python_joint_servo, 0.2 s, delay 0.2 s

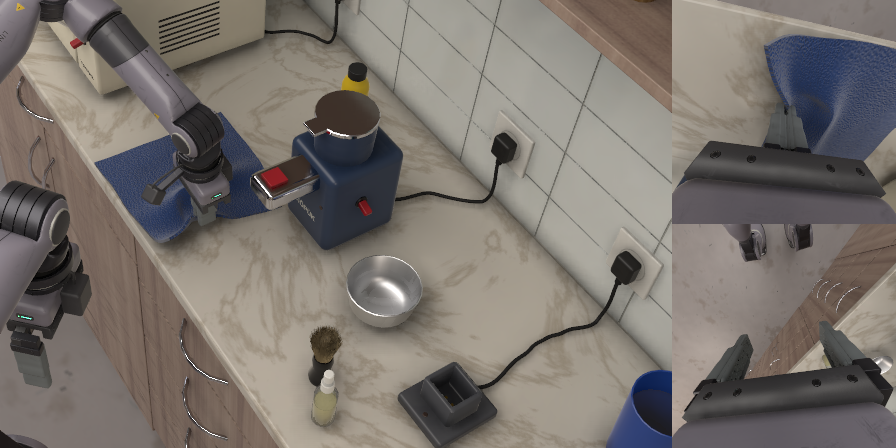R joints 125 8 -88 88 -55 98 -97, 342 7 290, 0 0 -100, 0 100 0, 94. L joints -39 114 18 107 -84 65 -107, 387 448 26, 1 11 -99, -69 72 7, 3. Torso joints 356. Camera 694 -586 1277, -6 65 -76, 98 19 9
right.servo_j([2.188, 0.139, -1.528, 1.537, -0.959, 1.706, -1.687])
right.gripper.move(0.094)
left.servo_j([-0.684, 1.998, 0.307, 1.872, -1.471, 1.128, -1.865])
left.gripper.move(0.003)
torso.move(0.356)

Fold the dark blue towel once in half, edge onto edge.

right.servo_j([2.189, 0.139, -1.528, 1.537, -0.959, 1.707, -1.688])
left.servo_j([-0.448, 1.885, 0.215, 1.909, -1.463, 1.228, -1.943])
left.gripper.move(0.005)
